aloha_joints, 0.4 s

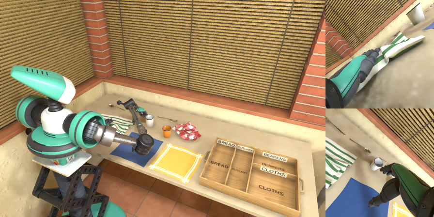R joints 47 54 -43 119 40 -82 49, 504 -200 966, 1 1 -100, 100 -1 1, 96, tips 15 -10 123, 21 104 125, 4 104 126, -13 105 122, -28 103 103. L joints 9 31 -51 108 -44 -55 79, 467 84 780, 52 0 -85, -85 -1 -52, 29, tips 55 -104 74, 27 -143 97, 4 -153 102, -18 -145 98, -40 -123 85. Torso joints 283. Base. Camera -626 -960 1915, 76 37 -54, 44 -90 -1
[0.158, 0.537, -0.896, 1.884, -0.768, -0.952, 1.387, 0.30, 0.055, -0.104, 0.074, 0.027, -0.143, 0.097, 0.004, -0.153, 0.102, -0.018, -0.145, 0.098, -0.040, -0.123, 0.085, 0.812, 0.937, -0.748, 2.081, 0.699, -1.429, 0.863, 1.00, 0.015, -0.010, 0.123, 0.021, 0.104, 0.125, 0.004, 0.104, 0.126, -0.013, 0.105, 0.122, -0.028, 0.103, 0.103, 0.283, 0.000, 0.000, 0.000]

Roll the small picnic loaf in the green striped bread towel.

[0.198, 0.511, -0.885, 1.834, -0.735, -0.930, 1.365, 0.31, 0.056, -0.103, 0.075, 0.026, -0.144, 0.097, 0.004, -0.153, 0.102, -0.018, -0.145, 0.098, -0.040, -0.123, 0.085, 0.813, 0.936, -0.748, 2.080, 0.699, -1.429, 0.863, 1.00, 0.015, -0.010, 0.124, 0.021, 0.104, 0.125, 0.004, 0.104, 0.126, -0.013, 0.104, 0.121, -0.028, 0.103, 0.103, 0.283, 0.000, 0.000, 0.000]
